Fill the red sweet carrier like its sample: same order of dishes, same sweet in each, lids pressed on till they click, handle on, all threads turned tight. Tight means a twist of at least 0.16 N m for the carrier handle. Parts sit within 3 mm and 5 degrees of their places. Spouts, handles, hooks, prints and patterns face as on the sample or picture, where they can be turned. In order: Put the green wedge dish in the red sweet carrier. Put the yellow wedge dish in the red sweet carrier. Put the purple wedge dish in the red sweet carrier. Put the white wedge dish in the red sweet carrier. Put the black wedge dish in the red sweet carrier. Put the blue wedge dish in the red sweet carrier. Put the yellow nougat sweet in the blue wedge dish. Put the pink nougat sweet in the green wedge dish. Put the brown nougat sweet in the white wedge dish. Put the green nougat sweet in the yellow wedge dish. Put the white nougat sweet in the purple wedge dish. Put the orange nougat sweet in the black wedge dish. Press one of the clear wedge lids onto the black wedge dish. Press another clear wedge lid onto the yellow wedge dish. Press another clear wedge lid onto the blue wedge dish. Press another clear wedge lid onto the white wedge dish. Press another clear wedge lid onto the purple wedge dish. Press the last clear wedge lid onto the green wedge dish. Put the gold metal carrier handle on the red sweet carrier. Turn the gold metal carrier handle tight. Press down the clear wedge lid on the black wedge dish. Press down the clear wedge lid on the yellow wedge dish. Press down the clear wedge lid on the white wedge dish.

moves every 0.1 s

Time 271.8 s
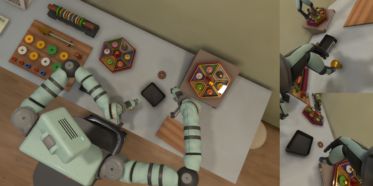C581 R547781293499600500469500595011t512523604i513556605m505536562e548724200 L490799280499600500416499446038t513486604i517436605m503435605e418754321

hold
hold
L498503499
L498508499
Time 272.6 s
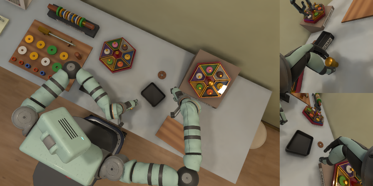C581 R547781293499600500469500595011t512523604i513556605m505536562e548724200 L490808280500600500416500446038t513486604i517436605m503435605e417760320

L498505499
hold
hold
Lt500497500i500502500m500503500
Lt500495500i500504500m500505500
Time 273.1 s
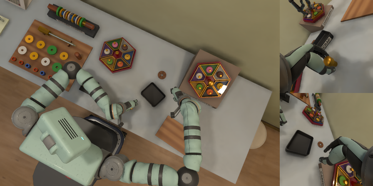C581 R547781293499600500469500595011t512523604i513556605m505536562e548724200 L490809280500600500416500446036t513485604i517437605m503437605e417761320

Li500504500
Lt500496500i500504500m500505500
Lt500496500i500504500m500505500
Lt500501500i500502500m500505500
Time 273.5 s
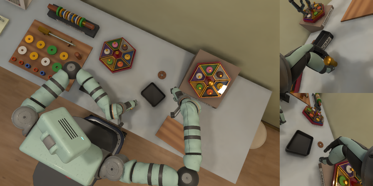C581 R547781293499600500469500595011t512523604i513556605m505536562e548724200 L490809280500600500416500446027t513482604i518441605m503442605e417761320

Li500499500m500505500
Lt500494499i500503499m500501499
Lt501486498i500507499m500501499
Lt501488498i500505499m500500499
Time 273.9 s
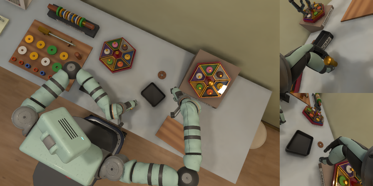C581 R547781293499600500469500595011t512523604i513556605m505536562e548724200 L490809280500600500416500446026t513480604i518441605m503443605e417761320

Li500506499m500502499
Lt501490498m500504499
Lt501489497i500509498m500505499
Lt501488497
hold
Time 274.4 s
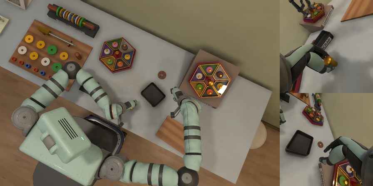C581 R547781293499600500469500595011t512523604i513556605m505536562e548724200 L490809280500600500416500446025t513480604i518441605m503444605e417761320

L499497500t501487497i499509498
L499491500
L499483499
L499471499t501486497
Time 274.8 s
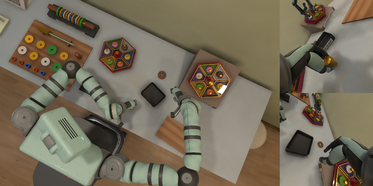C581 R547781293499600500469500595011t512523604i513556605m505536562e548724200 L490804280500600500416500446025t513480604i518442605m503444605e417759320

L498460502501499500500t501485496i500510497m501505498
L495456513501493500500t501484496i500511497
L491458527500486500500
L487473541500479500500
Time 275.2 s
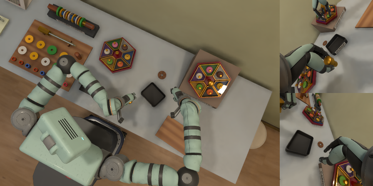C581 R547781292499600500469500595011t512523604i513556605m505536562e548724200 L488787289500600500425500434024t513480604i518442605m504444605e415745323

L485489550500475500500
L485496554500473500500
L484497555500472500500
L484497555501472500500
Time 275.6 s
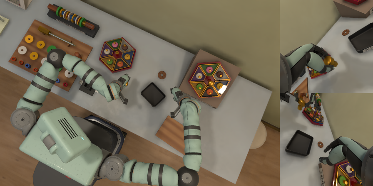C581 R547781293499600500469500595011t512523604i513556605m505536562e548724200 L482786313500600500458500409024t513480604i518442605m504444605e407738328

L484497555501472501500
L483497555501472501500e491496503
L483497555501472500500e495498502
L484498555501472500500e498500501
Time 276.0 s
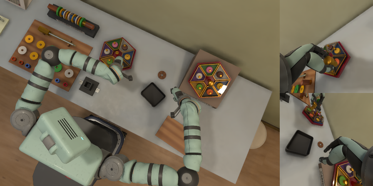C581 R547781293499600500469500595011t512523604i513556605m505536562e548723200 L475785337500600500500500400024t513480604i518442605m504444605e402734329

L484499554501472500500
L485500549501475500500
L487503541501479500500
L491507527501486500500
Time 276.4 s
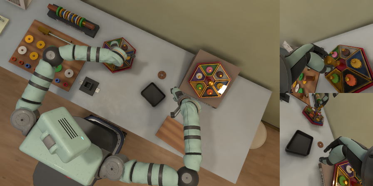C581 R547781293499600500469500595011t512523604i513556605m505536562e548724200 L470786358500600500535500406024t513480604i518442605m504444605e403735329

L495509513501493500500
L497506505
hold
hold
hold
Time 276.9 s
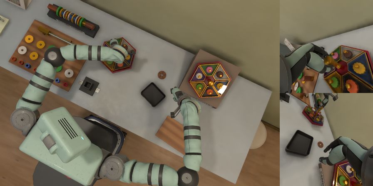C581 R547781293499600500469500595011t512523604i513556605m505536562e548724200 L469789360500600500538500408024t513480604i518442605m504444605e404737329

hold
L498502498
L498505497
L498506498500499499500
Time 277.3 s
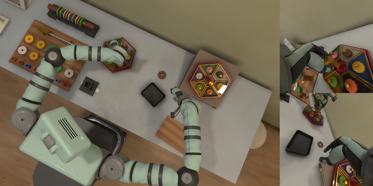C581 R547781293499600500469500595011t512523604i513556605m505536562e548724200 L469791359500600500538500408024t513480604i518442605m504444605e404737329

L498505499t502484495i499511497
L498502499500500500500
hold
hold
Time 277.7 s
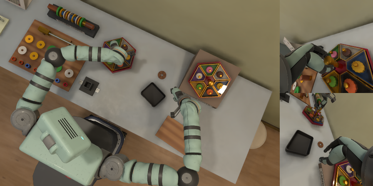C581 R547781293499600500469500595011t512523604i513556605m505536562e548724200 L469792359500600500539500408024t513480604i518442605m504444605e404738329

L499501499
L499504499500503500500
L499503499500516500500
L499501499500532500500
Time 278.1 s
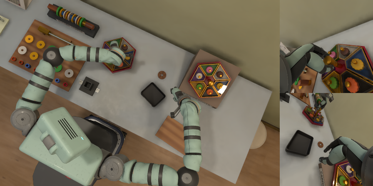C581 R547781293499600500468500595011t512523604i513556605m505536562e548724200 L469793359500600501522501403024t513480604i518441605m504443605e401740330

L499501499499543500500
L499501499499549500500
L499501499499552499500
L499501499499553499500
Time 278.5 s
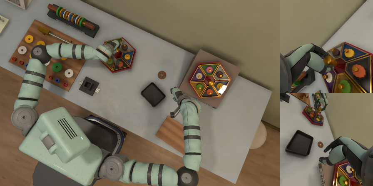C581 R547781293499600500469500595011t512523604i513556605m505536562e548724200 L469793359500600500451499413024t513480604i518441605m504443605e384747335

L499501499500553499500
L499501498500553499500
L499501498500552500500
L499501499499552500500
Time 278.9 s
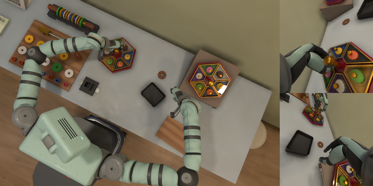C581 R547781293499600500469500595011t512523604i513556605m505536562e548724200 L469793360499600500404499474024t513479604i518441605m504443605e375753336

L499501499499553500500
L499500499500553499500
L499500498500552499500
L499500498499550500500
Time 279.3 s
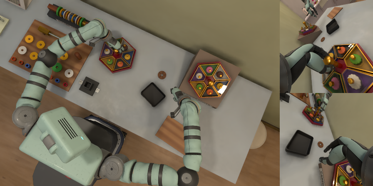C581 R547781293499600500469500595011t512523604i513556605m505536562e548724200 L469793360500600500413500550024t513479604i518441605m504443605e387757334

L499500498500542500500
L499500499501532500500
L498500498500522500500
L497500497500511501500e540483477
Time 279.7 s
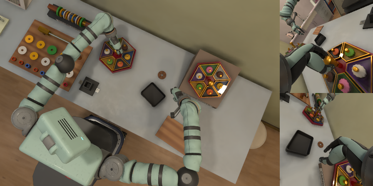C581 R547781292499600500469500595011t512523604i513556605m505536562e548724200 L470793360501600499442501581024t515480604i518441605m504444605e411750325

Lt499485497i499512497
hold
L496500497
Le501501499
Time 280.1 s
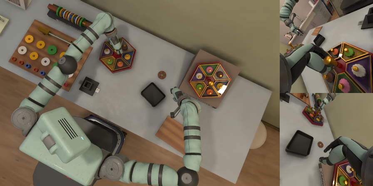C581 R547781293499600500469500595011t512523604i513556605m505536562e548724200 L470793360500600500443500582024t515480604i518441605m504444605e415748323

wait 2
Lt499488497i500509498m500503499
Lt500496500i500503500m500501500
Lt500501500i500499500m500499500
Lt500501500i500499500m500499500
Lt500502500i500498500m500498500
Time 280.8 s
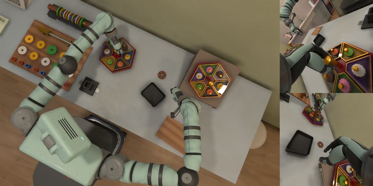C581 R547781293499600500469500595011t512523604i513556605m505536562e548724200 L470794360500600500442500582028t515481605i518439605m504442605e415748323

Lt500502500i500498500m500498500
Lt500504500i500497500m500496500
Lt500503500m500497500
Li500499500m500497500
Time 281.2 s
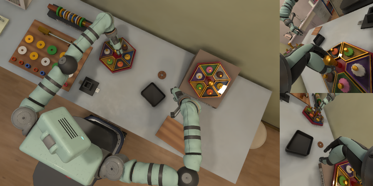C581 R547781293499600500469500595011t512523604i513556605m505536562e548724200 L470794360499600500443500582034t514485605i518436605m503439605e415748323

Lt499501500m500498500
L497499497500499499500e496504503
L497499497500494499500m500499500e473518515
L495498496500487500500t499500500
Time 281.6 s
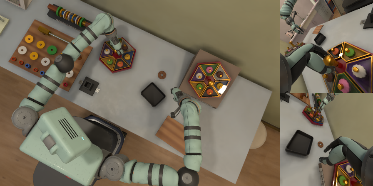C581 R547781292499600500469500595011t512523604i513556605m505536562e548724200 L470794360500600500437500578036t514485605i518436605m503437605e410752326

L494498496500484500500
L496498497500483499500
L498498497500482499500
L498498498500470499500
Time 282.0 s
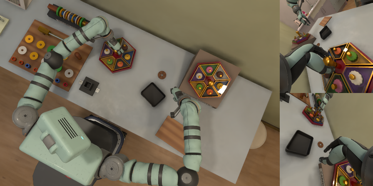C581 R547781293499600500469500595011t512523604i513556605m505536562e548724200 L469794359500600501417499556036t513485605i518436605m503437605e394759332

L498499499500454500500e458514507
L498499499500446500500
L499499499500444499500
L500499499500443499500
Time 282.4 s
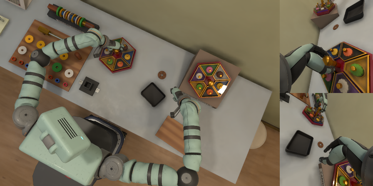C581 R547781293499600500469500595011t512523604i513556605m505536562e548724200 L469794359499600500402499478036t513485605i518436605m503437605e377760335

L500498499500443499500
L500498500500444499500
L500498501500444499500
L500498501500443500500
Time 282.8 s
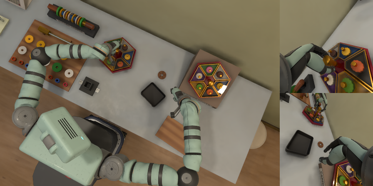C581 R547781293499600500469500595011t512523604i513556605m505536562e548724200 L469794359500600499452499412036t513485605i518436605m503437605e381754336

L499498500500443501500
L499498500501447501500
L499498500501455501500t500498500i500502500m500501500
L498497499501471501500t500494500i500505500m500505500
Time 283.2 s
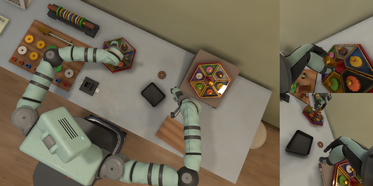C581 R547781293499600500469500595011t512523604i513556605m505536562e548724200 L469794359500600500523500403034t513484605i518437605m503437605e398748332

L498497499i500505500
L498498499500498500500t500495500i500505500m500505500
Lt499500500i500501500m500505500
Lm500505500
Lt500497499i500502499m500501500
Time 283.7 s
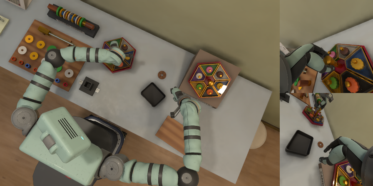C581 R547781293499600500469500595011t512523604i513556605m505536562e548724200 L469794359499600500528500404027t513482605i518440605m503443606e400747331

Lt500490498i500506499m500501499
L499498499500501500500t501486497i499509498m500502499
L499499499500514500500m500503498e490503503
L499499499500531500500m500504498
L498499499499544499500t501487497i500509498
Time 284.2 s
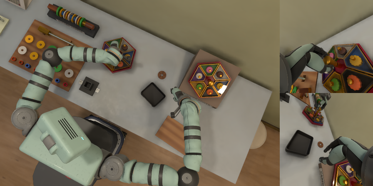C581 R547781293499600500468500595011t512523604i513556605m505536562e548723200 L469794359499600500505500400025t513480604i517441605m503443605e395748333

L498499498499552499500t501487497i500510498
L499499498500555500500t501485496i500511497m501505499
L499499498500556500500t501484496i499513497
L498499497500555500500
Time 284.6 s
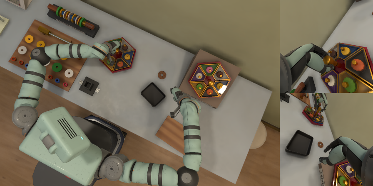C581 R547781293499600500469500595011t512523604i513556605m505536562e548723200 L469794359499600500431500428025t513479604i518441605m503442605e379755336

L498499497499555499500m500507498
L498499498499555500500
L498499498499556500500
L498499497499556500500
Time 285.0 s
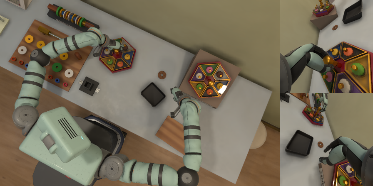C581 R547781293499600500469500595011t512523604i513556605m505536562e548723200 L469794359499600501400499503025t513478604i517440606m502442605e379760335

L498499497499555500500
L498499497499551500500
L498499497499545500500
L497499496500529500500
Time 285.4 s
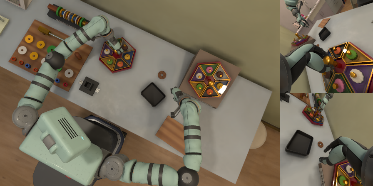C581 R547781293499600500469500595011t512523604i513556605m505536562e548723200 L469794360501600500430501571025t512479605i517441606m502442605e400756330

hold
L497498497500503501500
hold
hold
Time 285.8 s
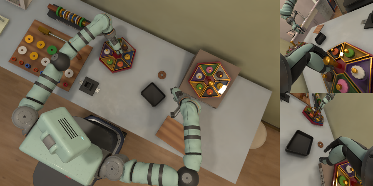C581 R547781293499600500469500595011t512523604i513556605m505536562e548723200 L469794359501600500437501578025t512480605i517442606m502443605e404754329

Lt503486496i500510497m501505498
Lt501494499i500504499m500502499
Lt500501500i500499500m500499500
Li500499500m500499500
Lt500502500i500498500m500498500
L497499497t500502500i500498500m500498500
Lt500504500i500496500m500496500
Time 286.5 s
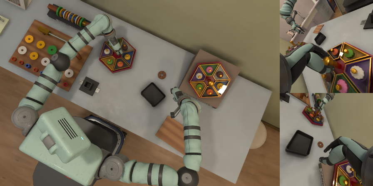C581 R547781293499600500469500595011t512523604i513556605m505536562e548723200 L469794359500600500438500578031t511483605i517438606m502440605e404754329

Li500497500m501496500
Lt501502500
hold
L498498498500499500500
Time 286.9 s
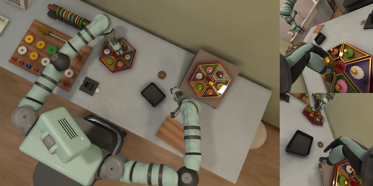C581 R547781293499600500469500595011t512523604i513556605m505536562e548723200 L469794359500600500437500578036t512485605i517436606m503436605e404754329

L498497498500485501500
L498497498500468501500
L498497499500456500500
L498498499500448500500
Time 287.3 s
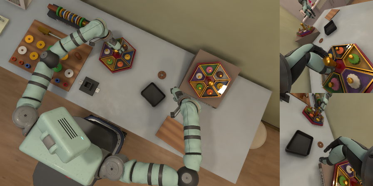C581 R547781293499600500468500595011t512523604i513556605m505536562e548723200 L469794359498600500407498536036t512485605i517436606m503436605e389759333

L499498499500444499500i500501500
L500498499500444499500
L500498499500445499500
L500498499500445499500
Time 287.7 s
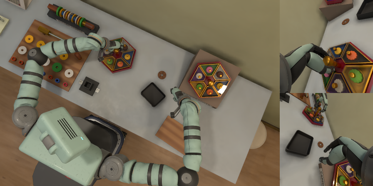C581 R547781293499600500469500595011t512523604i513556605m505536562e548723200 L469794359498600499411498454036t512485605i517437606m503436605e376756336

L500498499500444499500
L499498500500443499500
L499498500500444500500
L499498500501445501500
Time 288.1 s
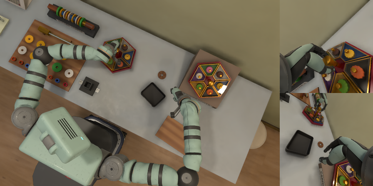C581 R547781293499600500469500595011t512523604i513556605m505536562e548723200 L469794359500600498476498403036t512485605i517437606m503436605e385749335

L499498500501449501500
L499498500501455500500t500498500i500503500m500502500
L498497499500471500500t500494500i500506500m500505500
L498497499500489500500m500505500
